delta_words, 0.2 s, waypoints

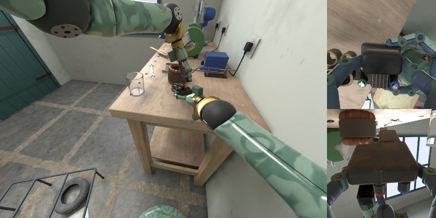R 74 214 326, -25 26 93, -96 5 -28, 50, tips 0 -30 96, 0 31 97. L 82 177 357, 37 90 -21, 23 -31 -92, 27, tips 0 20 96, 0 -18 95. Camera 313, 0 67 74, 100 0 0

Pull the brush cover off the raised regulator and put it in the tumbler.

R right 7 up 2 away 6 tipnear 3 tipright 1 close 14t500543476i500447455 L left 10 away 5 tipaway 1 cw 1 tipleft 1 close 15t500462470i500543454
